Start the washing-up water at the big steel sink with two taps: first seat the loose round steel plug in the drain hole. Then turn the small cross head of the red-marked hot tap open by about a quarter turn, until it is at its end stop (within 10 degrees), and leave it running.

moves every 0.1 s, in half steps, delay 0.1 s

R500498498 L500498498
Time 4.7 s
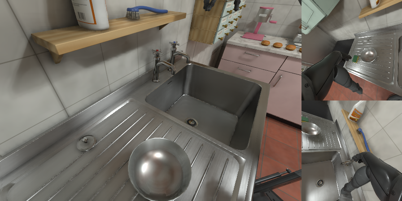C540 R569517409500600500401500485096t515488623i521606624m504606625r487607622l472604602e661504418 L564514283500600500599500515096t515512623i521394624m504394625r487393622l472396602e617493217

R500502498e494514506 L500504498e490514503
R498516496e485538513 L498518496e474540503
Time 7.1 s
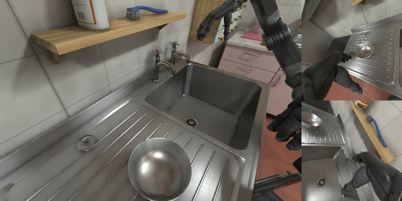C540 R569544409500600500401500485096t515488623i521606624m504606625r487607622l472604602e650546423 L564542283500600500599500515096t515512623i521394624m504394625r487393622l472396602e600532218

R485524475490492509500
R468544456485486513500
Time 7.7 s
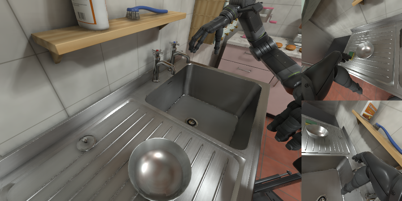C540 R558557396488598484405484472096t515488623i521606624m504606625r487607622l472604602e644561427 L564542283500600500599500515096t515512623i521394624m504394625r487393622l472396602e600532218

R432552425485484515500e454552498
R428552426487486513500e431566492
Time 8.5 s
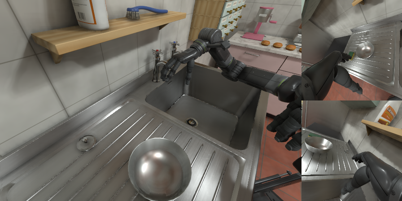C540 R526577367476591466415464462096t515488623i521606624m504606625r487607622l472604602e614589419 L564542283500600500599500515096t515512623i521394624m504394625r487393622l472396602e600532218

R414532430499500510500
R414530432503502510500
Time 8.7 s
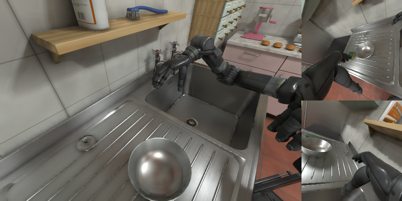C540 R517581360474590465416461462096t515488623i521606624m504606625r487607622l472604602e607593414 L564542283500600500599500515096t515512623i521394624m504394625r487393622l472396602e600532218

R412530433502504508500
R412528433502506508500
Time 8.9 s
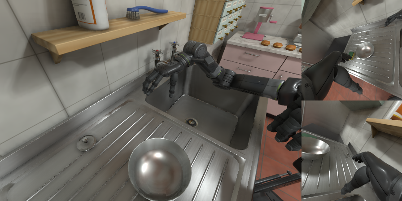C540 R507584353471590466417459462096t515488623i521606624m504606625r487607622l472604602e599596408 L564542283500600500599500515096t515512623i521394624m504394625r487393622l472396602e600532218

R412526435504508508500
R411524437506510508500
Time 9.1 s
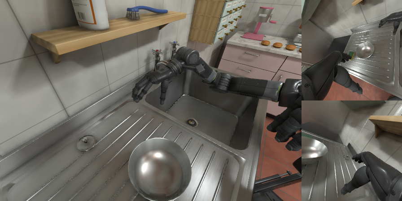C540 R498587346469589467418457463096t515488623i521606624m504606625r487607622l472604602e592598401 L564542283500600500599500515096t515512623i521394624m504394625r487393622l472396602e600532218

R409522437506510508500
R408522435508510508500
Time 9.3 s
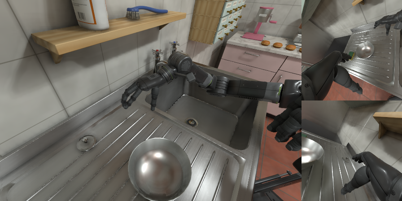C540 R488589340466589470417456464096t515488623i521606624m504606625r487607622l472604602e586598393 L564542283500600500599500515096t515512623i521394624m504394625r487393622l472396602e600532218

R409520437508512508500
R409518439510514505500
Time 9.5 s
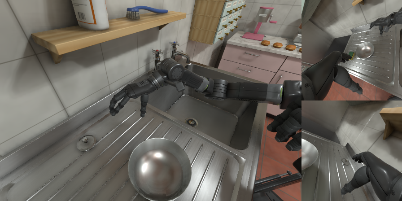C540 R479592333463589474417456465096t515488623i521606624m504606625r487607622l472604602e580597384 L564542283500600500599500515096t515512623i521394624m504394625r487393622l472396602e600532218

R411518441510514505500
R427514452508512506500
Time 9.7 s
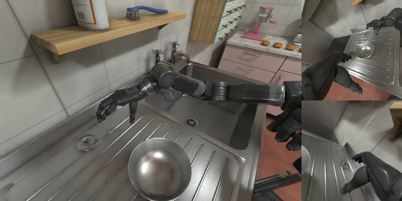C540 R469594327461590478416456467096t515488623i521606624m504606625r487607622l472604602e575594374 L564542283500600500599500515096t515512623i521394624m504394625r487393622l472396602e600532218

R446510465506510504500
R467504482504508502500
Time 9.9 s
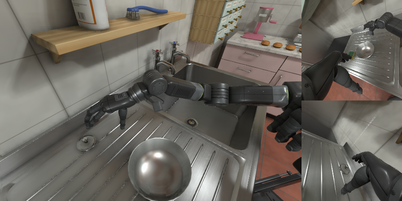C540 R462595322459589482416455469096t515488623i521606624m504606625r487607622l472604602e572590365 L564542283500600500599500515096t515512623i521394624m504394625r487393622l472396602e600532218

R484502493
R494502500502502502500
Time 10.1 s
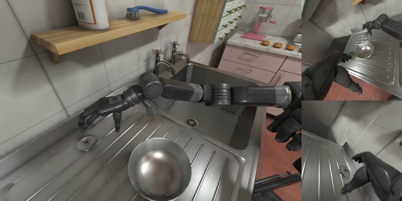C540 R459595320459590484415456470096t515488623i521606624m504606625r487607622l472604602e570587359 L564542283500600500599500515096t515512623i521394624m504394625r487393622l472396602e600532218

hold
hold
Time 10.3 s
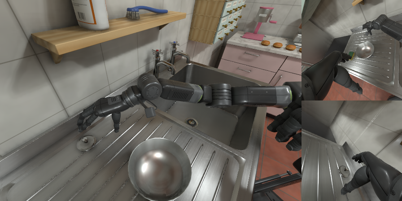C540 R458596320458589485416455470096t515488623i521606624m504606625r487607622l472604602e570586358 L564542283500600500599500515096t515512623i521394624m504394625r487393622l472396602e600532218

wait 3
R504496498
R506494498
hold
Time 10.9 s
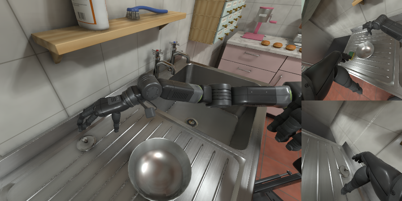C540 R458596320458589485416455470096t515488623i521606624m504606625r487607622l472604602e570586358 L564542283500600500599500515096t515512623i521394624m504394625r487393622l472396602e600532218

hold
hold
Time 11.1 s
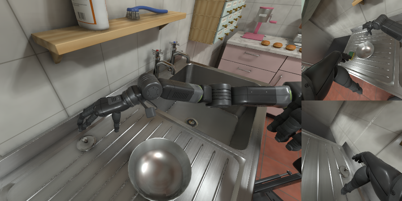C540 R458596320458589485416455470096t515488623i521606624m504606625r487607622l472604602e570586358 L564542283500600500599500515096t515512623i521394624m504394625r487393622l472396602e600532218

Rt514498500
hold
Rt514499499
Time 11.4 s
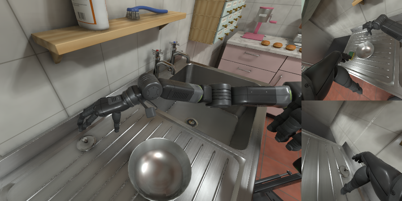C540 R458596320458589485416455470096t519487623i521606624m504606625r487607622l472604602e570586358 L564542283500600500599500515096t515512623i521394624m504394625r487393622l472396602e600532218

Rt513499498
Rt511500499
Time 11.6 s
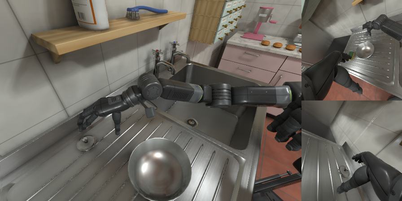C540 R458596320458589485416455470096t529486622i521606624m504606625r487607622l472604602e570586358 L564542283500600500599500515096t515512623i521394624m504394625r487393622l472396602e600532218

Rt509500499
Rt509500498
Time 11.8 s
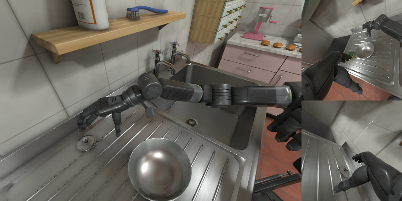C540 R458596320458589485416455470096t538486621i521606624m504606625r487607622l472604602e570586358 L564542283500600500599500515096t515512623i521394624m504394625r487393622l472396602e600532218

Rt512500497
Rt511500497
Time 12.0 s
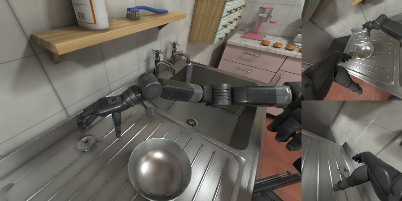C540 R458596320458589485416455470096t543486620i521606624m504606625r487607622l472604602e570586358 L564542283500600500599500515096t515512623i521394624m504394625r487393622l472396602e600532218

Rt510501497
Rt512501496
